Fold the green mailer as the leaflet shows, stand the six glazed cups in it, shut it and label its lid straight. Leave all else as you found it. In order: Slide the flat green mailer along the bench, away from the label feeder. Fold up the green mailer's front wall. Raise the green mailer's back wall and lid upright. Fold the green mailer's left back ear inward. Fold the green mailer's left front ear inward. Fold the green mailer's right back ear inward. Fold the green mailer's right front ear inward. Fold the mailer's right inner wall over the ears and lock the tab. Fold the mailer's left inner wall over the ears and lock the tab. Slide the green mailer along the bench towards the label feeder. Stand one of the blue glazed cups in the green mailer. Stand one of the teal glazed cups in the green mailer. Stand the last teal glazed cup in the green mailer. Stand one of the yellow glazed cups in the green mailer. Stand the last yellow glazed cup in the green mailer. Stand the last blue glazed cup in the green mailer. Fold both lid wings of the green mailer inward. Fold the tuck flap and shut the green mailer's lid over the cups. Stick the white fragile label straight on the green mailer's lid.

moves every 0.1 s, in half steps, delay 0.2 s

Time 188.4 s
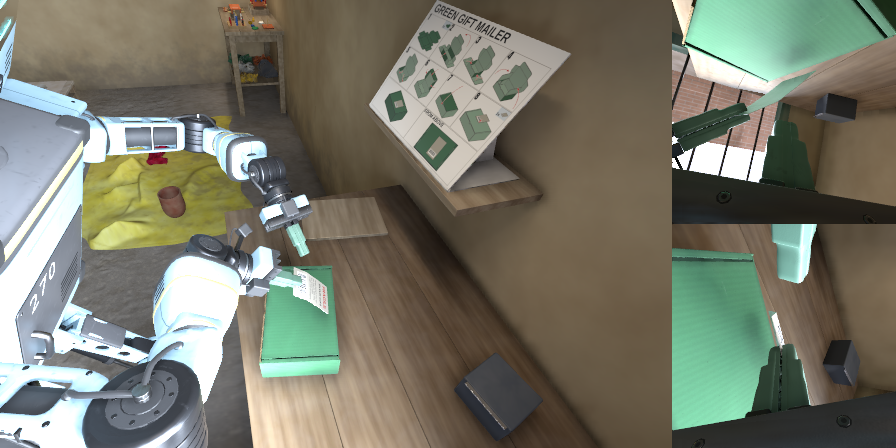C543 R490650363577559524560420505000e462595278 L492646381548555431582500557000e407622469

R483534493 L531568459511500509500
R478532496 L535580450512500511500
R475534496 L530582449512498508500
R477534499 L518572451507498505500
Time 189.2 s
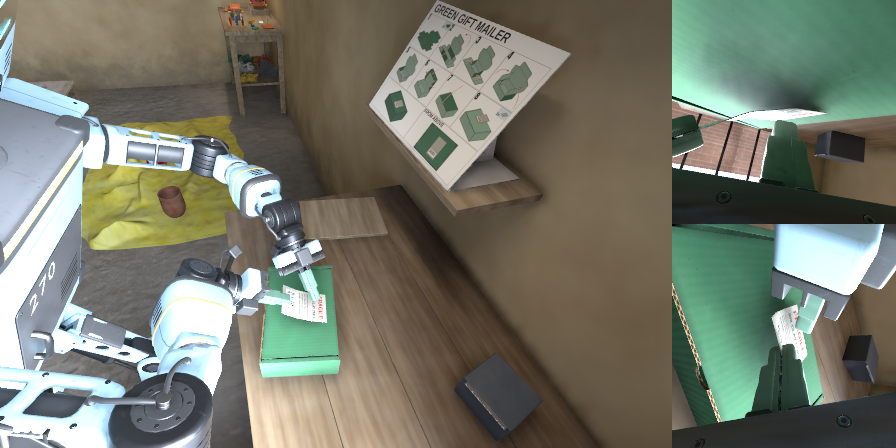C543 R483665361577559524560420505000e462605279 L500669366543564437582501557000e418630452

hold
L499508501
hold
R500498500500500500513
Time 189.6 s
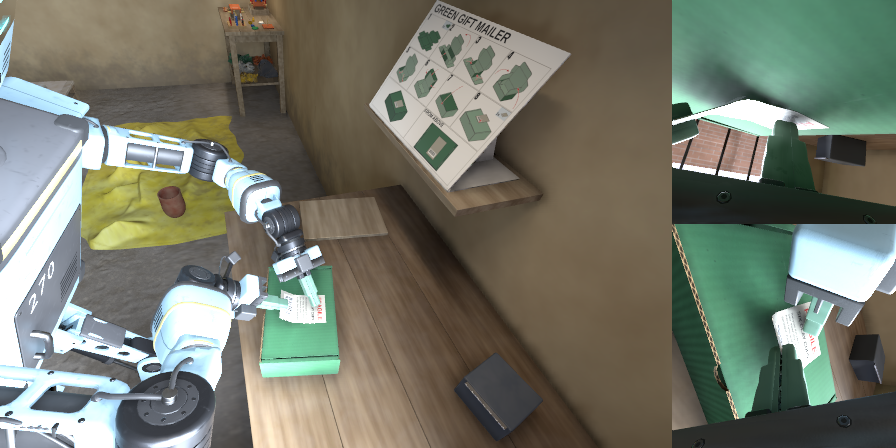C543 R482670360577559524560420505000e461607280 L500672364544563437582500557000e418632450

R504494502
R508492500500500500510
R508494500
R500494500
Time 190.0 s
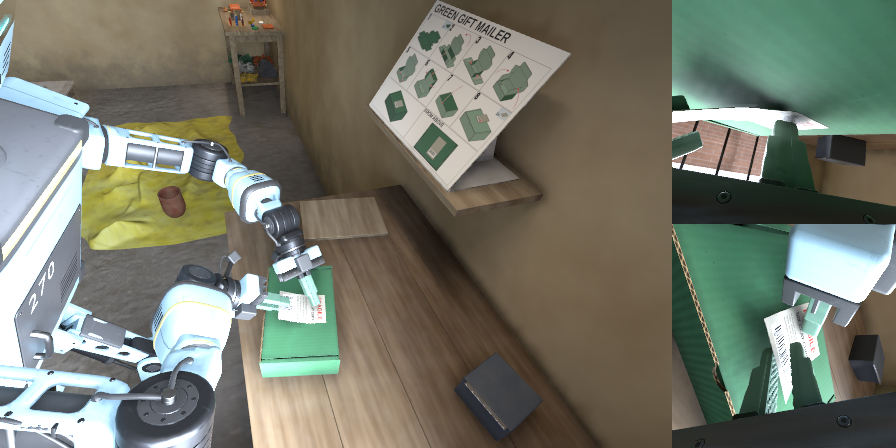C543 R482669361577559524560420505017e461607280 L500672365544563437582500557000e418632451

R485486495
R470476487500500500506
R472470472
R481470455500500500514 L497508500
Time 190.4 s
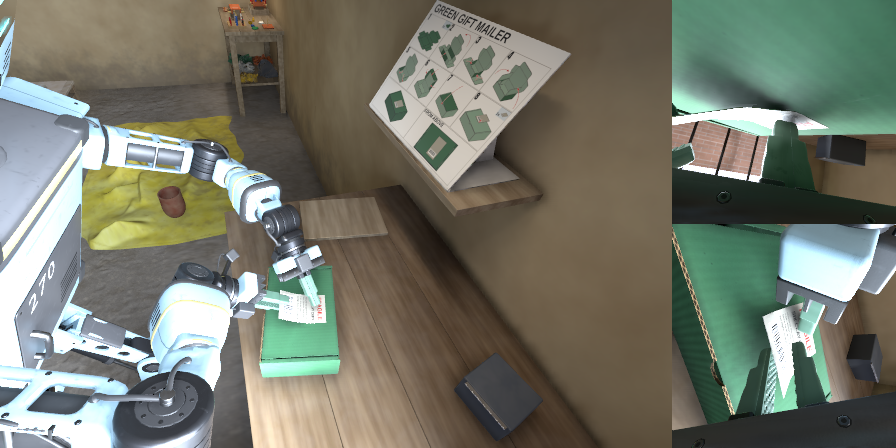C543 R481667360577559524560420505022e461606280 L500672365544563437582500557000e418632451

R495472432 L489508499
R508472413499500501514e485466409 L476508500
R512470406e475462397 L462508499
R510472413e467468400 L452508497
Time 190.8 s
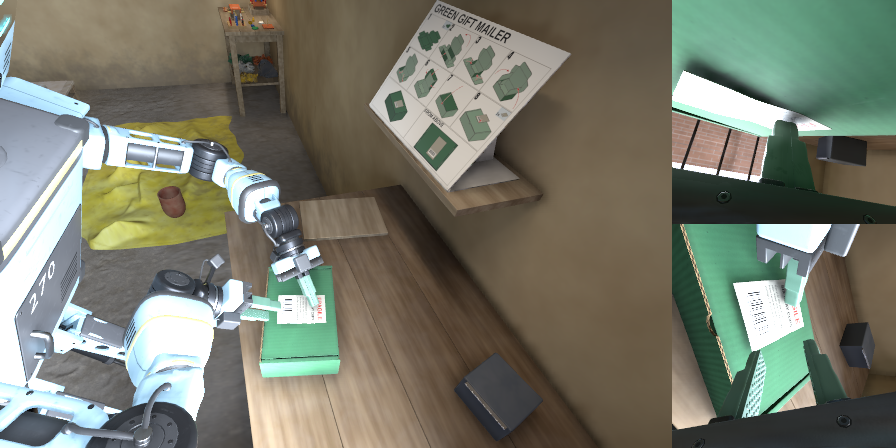C543 R477660348577559524560420505044e461602270 L499672364544563437582500557000e418632451

R507482445 L446508497
L444508497
L446508497e480504523
R501502501 L452508497
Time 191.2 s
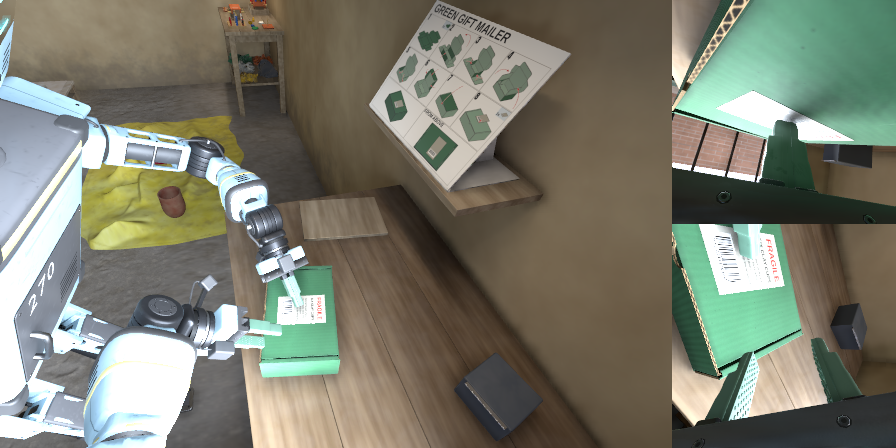C543 R479656333577560524560420505050e455596251 L489673363544563437582500557000e414633455

L470506500
L489500502503500503510
L499468514501500501509
L503430527501500501521
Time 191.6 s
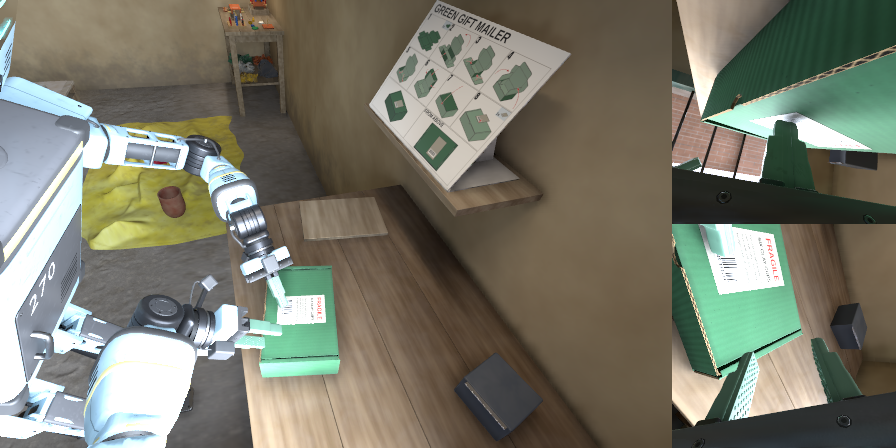C543 R479656333577560524560420505050e455596251 L481673363544563436582500557000e410634459

L509416551
L509424570500502500540
L511432579
L512436573
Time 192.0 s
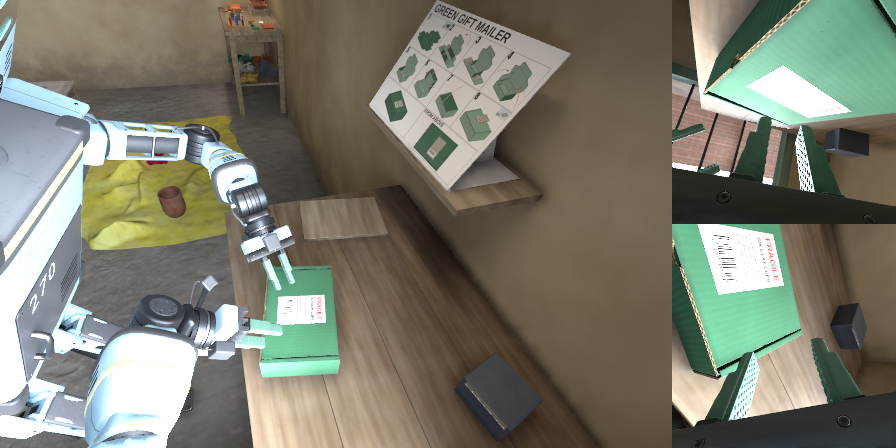C543 R479656333577560524560420505050e455596251 L482659371544564437582500558032e409628464

L507460544
L503486516
hold
R500500500
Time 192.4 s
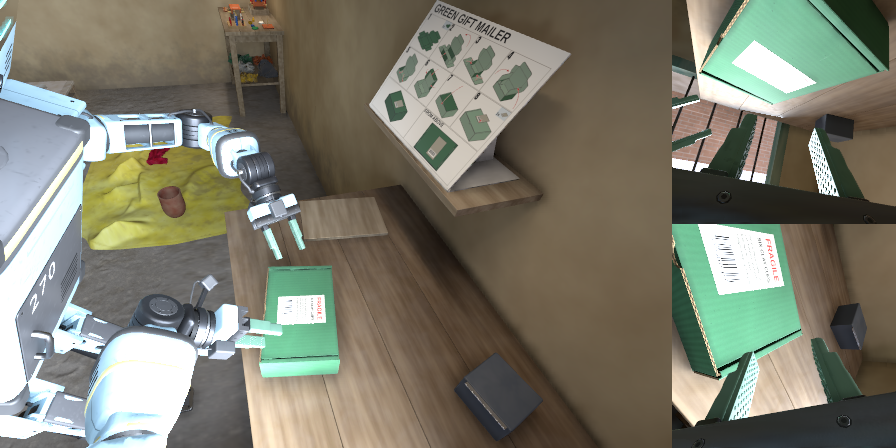C543 R479656333577560524560420505050e455596251 L484648383544564437582500557051e405620472

hold
hold
hold
L500500500
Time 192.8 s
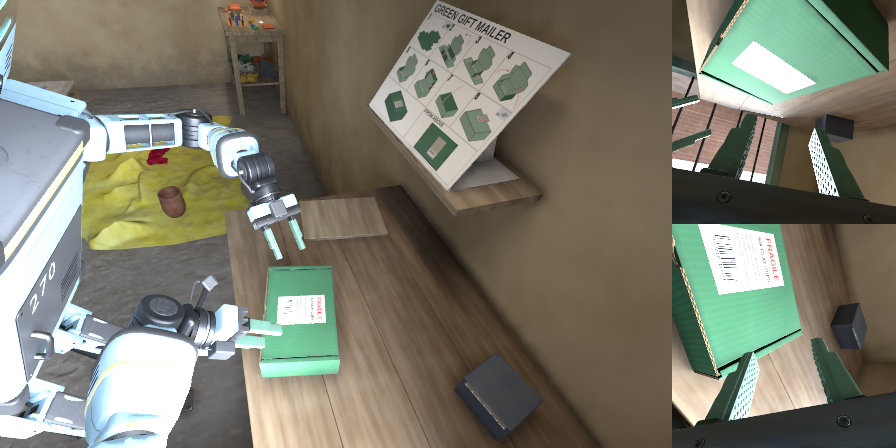C543 R479656333577560523560420505050e455596251 L484649383544564437582500557051e405620472

hold
hold
hold
hold
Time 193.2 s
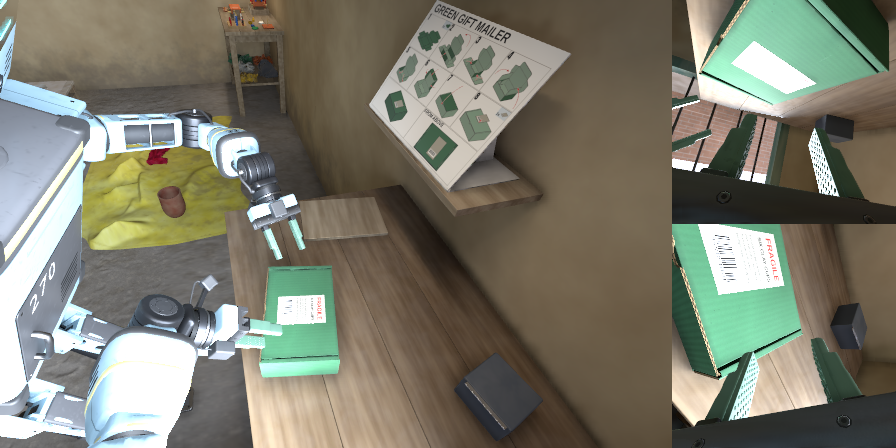C543 R479656333577560524560420505050e455596251 L484649383543564437582500557051e405620472

done
